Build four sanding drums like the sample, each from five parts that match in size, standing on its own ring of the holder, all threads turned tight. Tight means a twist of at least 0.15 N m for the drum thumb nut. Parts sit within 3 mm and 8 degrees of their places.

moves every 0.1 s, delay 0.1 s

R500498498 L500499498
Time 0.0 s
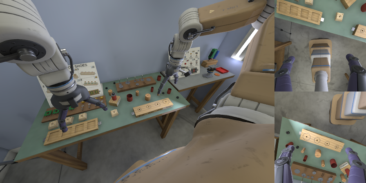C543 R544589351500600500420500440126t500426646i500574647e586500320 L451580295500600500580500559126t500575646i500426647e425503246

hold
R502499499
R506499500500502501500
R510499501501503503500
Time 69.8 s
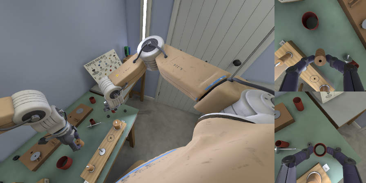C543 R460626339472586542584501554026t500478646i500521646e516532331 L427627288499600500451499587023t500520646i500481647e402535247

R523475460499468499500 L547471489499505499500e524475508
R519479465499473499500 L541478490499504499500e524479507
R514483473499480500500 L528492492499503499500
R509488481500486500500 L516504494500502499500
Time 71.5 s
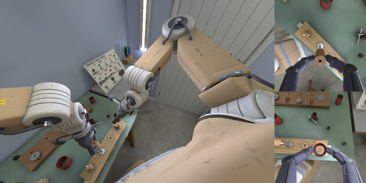C543 R472613317454587519539500592026t500478646i500521646e533520337 L451617283500600500459500591023t500520646i500481647e414524252

L500506498499500501500
L500508498499504501500
L501507499500509501500
L501510499500511500500
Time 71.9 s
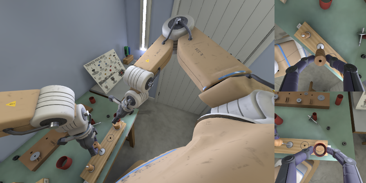C543 R472613317454587519539500592026t500478646i500521646e533520337 L451620283499600499463501593023t500520646i500481647e415526253

L499517498500511500500
L499521498501510500500
L500522498501509500500
L500519498501509500500
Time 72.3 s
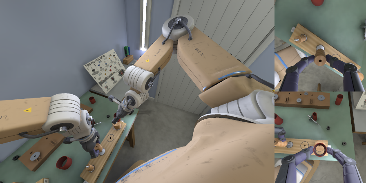C543 R471613317454587519539500592026t500478646i500521646e533520337 L451628283498600499478501598023t500520646i500481647e416530254

L500513498500509500500
L500508499500509500500
L500507499501509500500
L500507498501508500500
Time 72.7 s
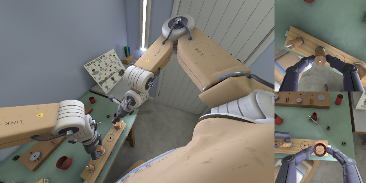C543 R472613317454587519539500592026t500478646i500521646e533520337 L451634283498600499492501600023t500520646i500481647e417534255

L500506498500506500500
L500504499500504500500
hold
hold
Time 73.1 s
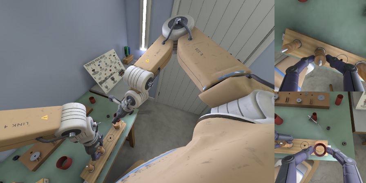C543 R471613317454587519539500592026t500478646i500521646e533520337 L451637283498600499500501600023t500520646i500481647e418536256

L499499498t500493498i500510497
Lt500498499i500504499
Lt500501500i500499500
R499498497500499500500 L500497498t500503500i500497500
R495499490500496500500 L500489499t500505500i500495500
R490500482500493500500 L499479499t500517499i500483499
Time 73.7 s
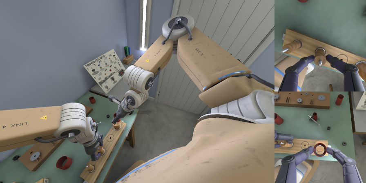C543 R471613316453587518537500593026t500478646i500521646e533520337 L451636283498600499500501600027t500522646i500478647e418535255

R484502472500490500500 L496469497500499500500t500516500i500483500
R480503463500487500500 L490464495500496500500i500487500
R476503456500484500500 L474474492500490500500t500504500e478480486
R475503453500482500500 L459489488500485499500
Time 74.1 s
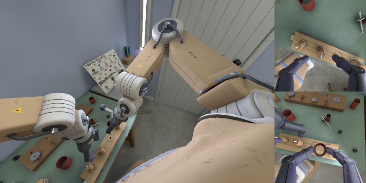C543 R463614303451587510521500598026t500478646i500521646e524522334 L448623282498600500496500600059t500538646i500463647e414527253

R476503457500484501500 L452504486500482499500
R480502463500486501500 L451515486500481499500
R486501472500489500500 L451519486500482500500
R492500482500493500500 L453518486500482500500
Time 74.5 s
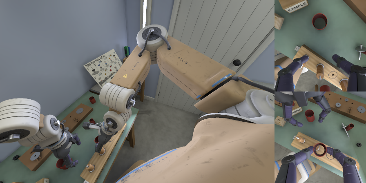C543 R455616287450587500500500600026t500478646i500521646e512526328 L430626278500600500472500596060t500539646i500462647e399527244

R496500491 L457516487500483500500
R500499497 L464513489500487501500
L474509493500490501500
L484506495500493501500
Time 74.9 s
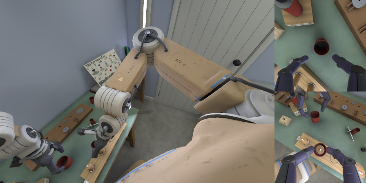C543 R452617283450587497494500600026t500478646i500521646e509527326 L411633273500600500450500586060t500539646i500462647e387532235

L493502497
Rt500509497i500489497
hold
hold
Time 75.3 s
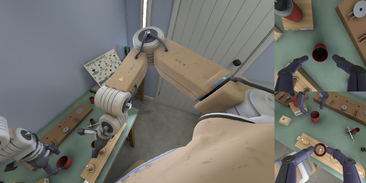C543 R452616283450587497494500600026t500478645i500521646e509527326 L406635271499600500444500583060t500539646i500462647e385534232

hold
hold
R502499500 L502498501
R502499501
Re502498501
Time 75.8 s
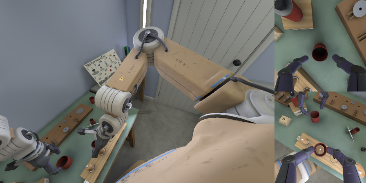C543 R452617283450587497494500600027t500478645i500521646e510527326 L406635272499600500444500583060t500539646i500462647e386534233

Le501498501
hold
R501500499 L502500499
R502507499500499501500 L502506499501500499500
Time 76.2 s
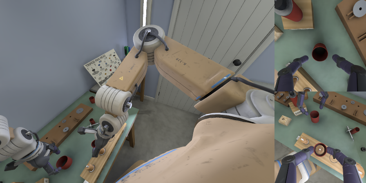C543 R452616283450587497494500600027t500478645i500521646e510526326 L406635272499600500445500583060t500539646i500462647e386533233

R502515499 L502512499
R501515499499503500500 L502515500
R501512499499507500500 L502515499500499500500
R502509499500510501500 L501511499
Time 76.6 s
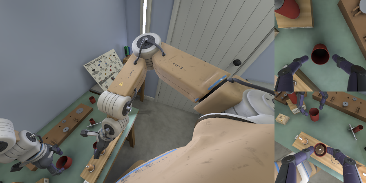C543 R452622283450586497496501600027t500478645i500521646e509531326 L406641272500600500444500583060t500539646i500462647e386537233

R501509497501511501500 L502507499
R501514498501511500500 L501503499
R501519499500510500500
R501520499500508500500
